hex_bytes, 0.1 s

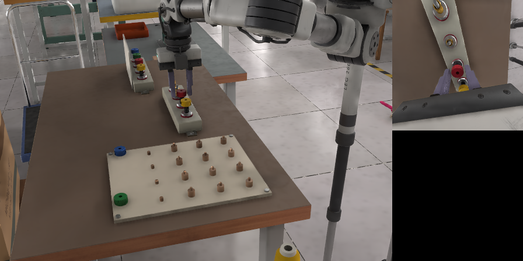R -60 459 1123, 0 100 0, 98 0 18, 34. Base. Camera 527, -2 46 89, 100 4 0

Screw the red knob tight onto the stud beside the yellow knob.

800800800800800800D99800800800
